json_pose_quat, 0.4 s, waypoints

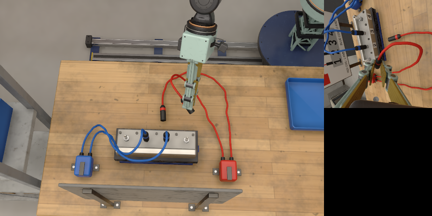R 721 -733 152, 62 -9 -78, -73 32 -61, 20. Camera 1145 -806 1184, -36 -2 -93, -3 100 -1
{"arm": {"position": [0.721, -0.733, 0.152], "rotation": [0.243, -0.538, 0.775, -0.225], "gripper": 0.020}}

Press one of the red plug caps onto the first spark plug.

{"arm": {"position": [0.740, -0.733, 0.178], "rotation": [0.131, -0.739, 0.583, -0.310], "gripper": 0.000}}
